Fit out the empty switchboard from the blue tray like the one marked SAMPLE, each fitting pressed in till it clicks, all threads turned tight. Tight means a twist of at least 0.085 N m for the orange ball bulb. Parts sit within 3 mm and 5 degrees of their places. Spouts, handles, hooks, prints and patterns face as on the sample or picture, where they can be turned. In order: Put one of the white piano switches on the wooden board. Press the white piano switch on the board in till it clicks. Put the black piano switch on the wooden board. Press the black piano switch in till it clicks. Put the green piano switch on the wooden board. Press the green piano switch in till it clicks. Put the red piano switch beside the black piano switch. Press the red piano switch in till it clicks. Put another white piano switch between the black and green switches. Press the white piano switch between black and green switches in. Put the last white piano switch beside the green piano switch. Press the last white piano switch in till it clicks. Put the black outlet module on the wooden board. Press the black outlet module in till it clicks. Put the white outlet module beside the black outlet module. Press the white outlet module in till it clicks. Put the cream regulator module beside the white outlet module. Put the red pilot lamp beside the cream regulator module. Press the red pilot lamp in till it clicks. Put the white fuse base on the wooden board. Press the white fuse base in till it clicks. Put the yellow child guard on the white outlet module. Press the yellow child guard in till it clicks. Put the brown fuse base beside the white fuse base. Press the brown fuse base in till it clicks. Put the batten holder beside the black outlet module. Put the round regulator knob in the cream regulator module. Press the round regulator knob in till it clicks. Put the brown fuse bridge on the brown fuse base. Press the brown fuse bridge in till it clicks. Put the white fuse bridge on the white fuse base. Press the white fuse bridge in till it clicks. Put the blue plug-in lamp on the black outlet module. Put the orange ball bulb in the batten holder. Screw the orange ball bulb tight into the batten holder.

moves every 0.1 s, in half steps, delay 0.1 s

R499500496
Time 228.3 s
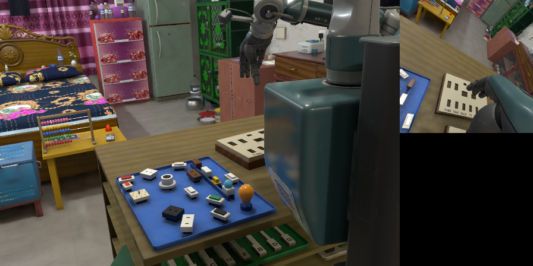C519 R531550504499600501485499599096t515488623i521606624m504606625r487607622l472604602e616524474

hold
Ri501500500r500489501l500498501
R497498499i502500500m501500500r500458494l502476507
Rm502500500r502436467l506446496
Rm502500500r503447447l507438468
Ri501500500r502475452l504460454
hold
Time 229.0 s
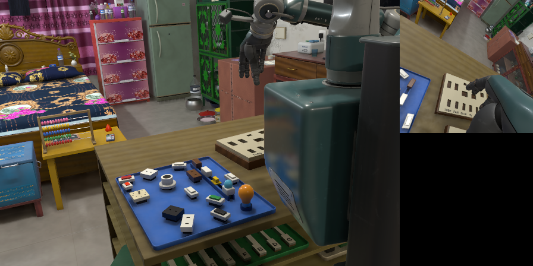C519 R531550504499600500485499599096t515488623i523605624m505606625r488552605l476565606e616524474

Rl501500485
Rr500500498l501500497
Rl501500498 B500499502
Rr500500499 B500496509
Rl500500498 B499493519
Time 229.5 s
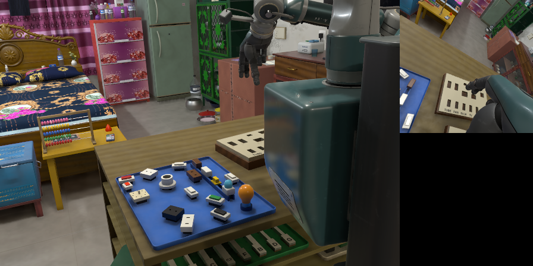C519 R531550504499600500485499599096t515488623i524605624m506606625r490540567l479539563e616524474

Rl500500498 B499489530
B499485539
B500481548
B500478556
B500475563
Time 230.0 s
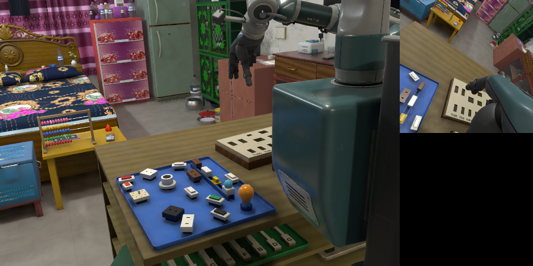C519 R523550502499600500474499597096t515488623i524605624m506606625r490540566l478539560e611524481

B499472570
B499470575
B499469580
B500468584
B500466587
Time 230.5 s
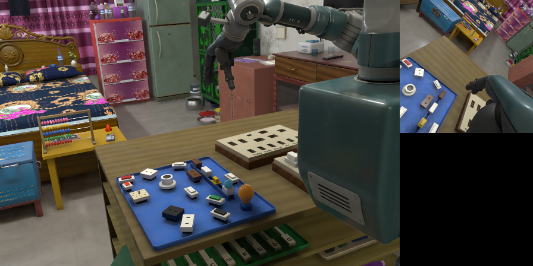C519 R507550493499600500451499587096t515488623i524605624m506606625r490540566l478539560e597524494

R499500496 B501465588
B500466587
B500467586
B500467584
B500468581
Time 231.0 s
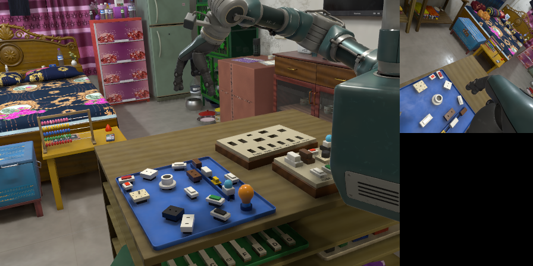C519 R490550477499600500427500568096t515488623i524605624m506606625r490540566l478539560e575524505

B500470577
B499473571
B499475565
B499477558
B500480550
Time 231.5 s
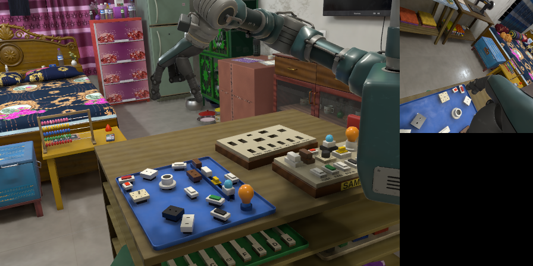C519 R480550459499600500412500547096t515488623i524605624m506606625r490540566l478539560e555524509

B500484541
B500488531
B499492522
B499496512
hold
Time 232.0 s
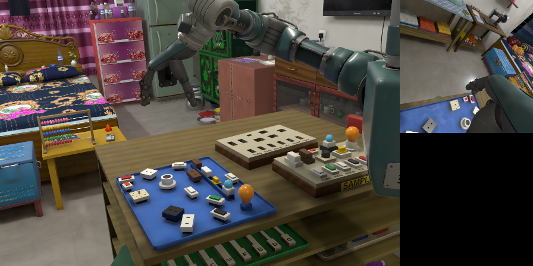C519 R477550450499600500406500534096t515488623i524605624m506606625r490540566l478539560e544524509

hold
hold
hold
hold
R502500495498500501500
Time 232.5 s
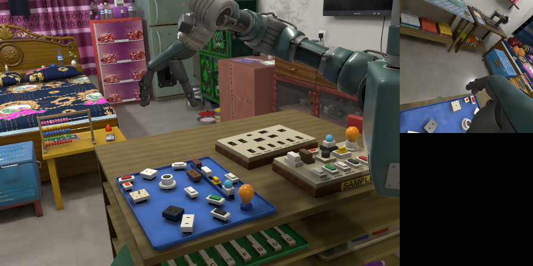C519 R477550449499600500406499534096t515488623i524605624m506606625r490540566l478539560e544524509

R502504489493500498500
R501508480484502497500e499508503
R502512470475504496500e499510504
R503514461466506493500e499512504
R504516452458508490500e501518508
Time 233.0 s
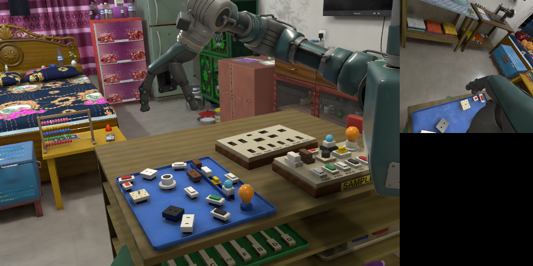C519 R477552444501599487406506535096t515488623i524605624m506606625r490540566l478539560e544525510

R505514443448512487500e499524509
R507508436439516484500e500528511
R508500429430520478500e503530514
R508492427424524472500e503534514
R506478428415530465500e503538514
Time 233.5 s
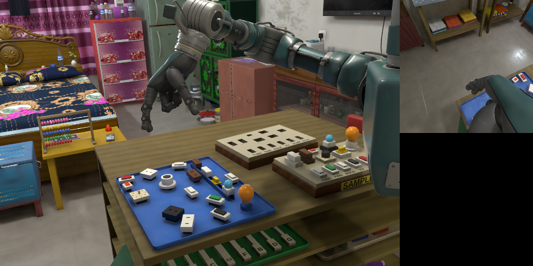C519 R479554428509579439414537535096t515488623i524605624m506606625r490540566l478539560e544530512

R501462432408534457500e506540517
R494448443402540448500e505542515
R484434455399542439500e505544513
R470424475394546430500e507548514
R454420502388548421500e510552516
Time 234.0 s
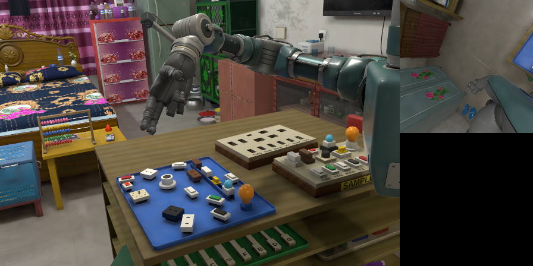C519 R477539412500505400451587504096t515488623i524605624m506606625r490540566l478539560e544540515

R439422531384548410500e514552516
R422434560382548403500e514554514
R409452588378546398500e516558514
R401480613372544393500e517556513
R398514635369542390500
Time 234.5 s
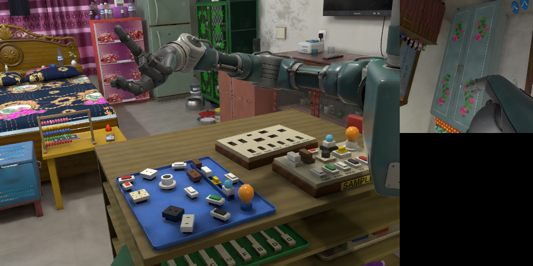C519 R456520427436444447506564423096t515488623i524605624m506606625r490540566l478539560e547551518

R401548649367542391500
R413578653367544397500
R428600647372548404500
R445608637379550412500e513514508
R465608626387554422500e509496507
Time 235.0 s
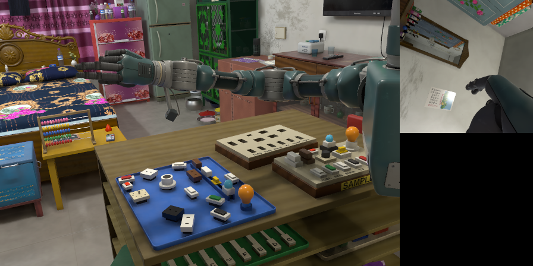C519 R432539468402508518480455413096t515488623i524605624m506606625r490540566l478539560e552562521

R483604617394558432500e506488506
R500600606402564440500e504482505
R517596598408568446500e501480504
R532592593416572452500e501480504
R545586588427576456500e501482502
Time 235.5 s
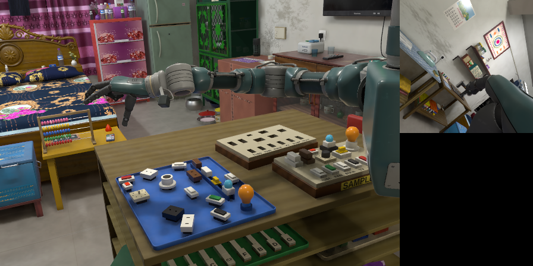C519 R432568496438576521422437498096t515488623i524605624m506606625r490540566l478539560e554560523

R555576582440578462500e501482502
R561564576450576467500e503482503
R566554572460574472500e501488502
R567542567470572475500e500490500
R568534558477566477500e497492499
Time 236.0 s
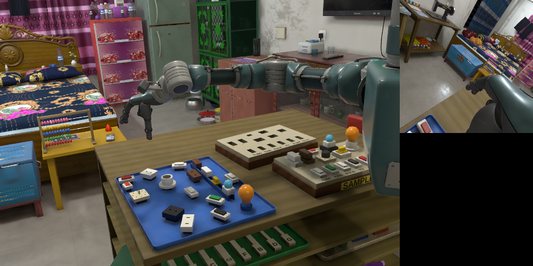C519 R448587516473596506433477571096t515488623i524605624m506606625r490540566l478539560e556556524

R568526552484562478500e500490500
R565520544489556481500e500494500
R560512538492552484500e500494500
R555508529495546485500e495494498
R551506524495540487500e500494500
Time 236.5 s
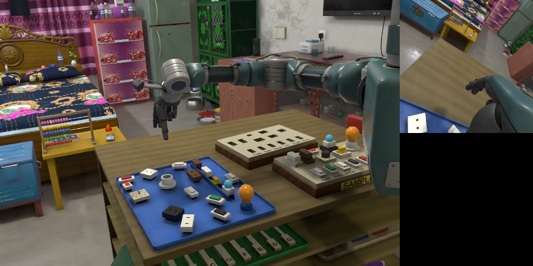C519 R465593528491600501475496597096t515488623i524605624m506606625r490540566l478539560e556554524

R543502518498532488500
R536500512498526490500
R528500507499520492500
R519500506501514496500
R511498502499508498500
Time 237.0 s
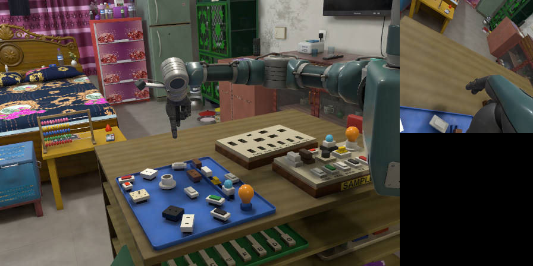C519 R474594532499600500498500600096t515488623i524605624m506606625r490540566l478539560e556553525

hold
hold
hold
R501498497502500499500
Ri500498501
R503508497t500506501i500491501m500494500
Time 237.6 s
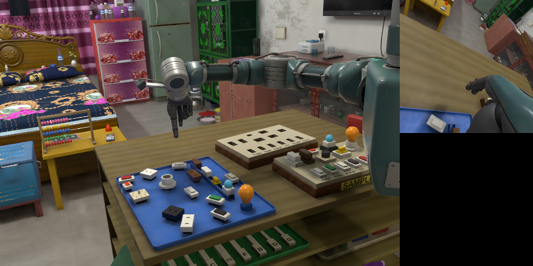C519 R475594532500600500502500600096t515488623i524605624m506606625r490540566l478539560e556553525

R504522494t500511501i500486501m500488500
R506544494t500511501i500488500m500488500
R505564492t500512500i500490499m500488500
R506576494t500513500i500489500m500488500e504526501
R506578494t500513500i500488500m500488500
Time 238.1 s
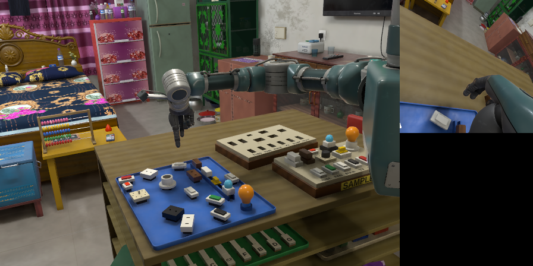C519 R476604531500600500502500600073t515502624i524588625m506592625r490540566l478539560e557557525

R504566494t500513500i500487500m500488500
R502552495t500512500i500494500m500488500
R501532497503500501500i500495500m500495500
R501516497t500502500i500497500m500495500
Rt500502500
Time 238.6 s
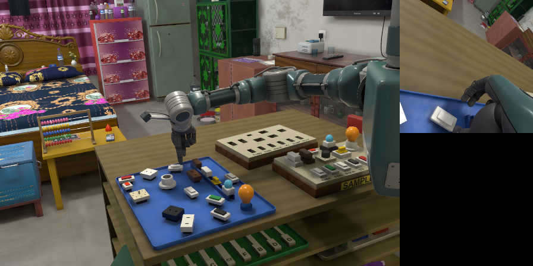C519 R476618531500600501502499600042t515519624i524576625m506576625r490540566l478539560e557563524

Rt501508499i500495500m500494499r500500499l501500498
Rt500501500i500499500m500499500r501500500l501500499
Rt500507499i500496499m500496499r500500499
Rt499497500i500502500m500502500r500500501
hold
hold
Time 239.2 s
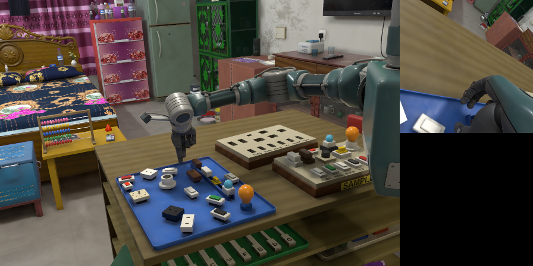C519 R476618531500600501502499600032t515524624i524571625m506572625r490540566l479539559e557563524

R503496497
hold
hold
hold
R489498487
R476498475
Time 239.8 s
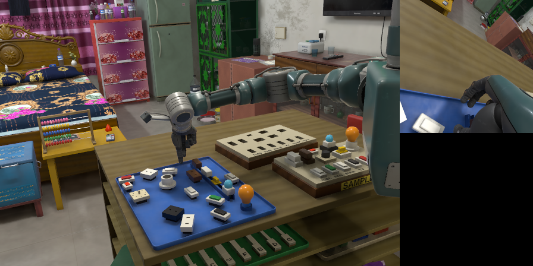C519 R476618531500600501502499600037t515521624i524573625m506573625r490540566l479539559e557563524

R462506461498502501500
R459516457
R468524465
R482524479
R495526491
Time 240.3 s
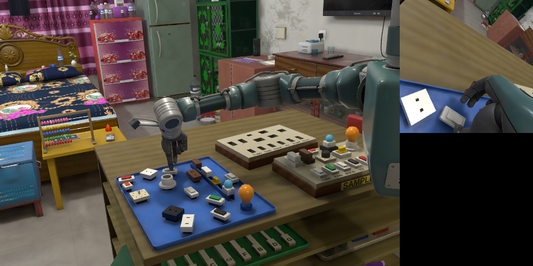C519 R468621523500600500503500600037t515521624i524573625m506573625r490540566l479539559e549565518

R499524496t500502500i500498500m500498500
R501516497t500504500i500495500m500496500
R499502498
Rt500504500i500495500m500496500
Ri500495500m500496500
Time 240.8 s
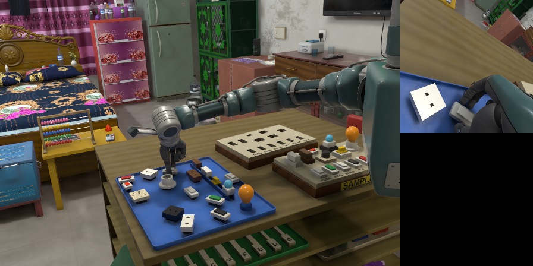C519 R467626522500600500503500600030t515524624i524569625m506570625r490540566l479539559e547568516

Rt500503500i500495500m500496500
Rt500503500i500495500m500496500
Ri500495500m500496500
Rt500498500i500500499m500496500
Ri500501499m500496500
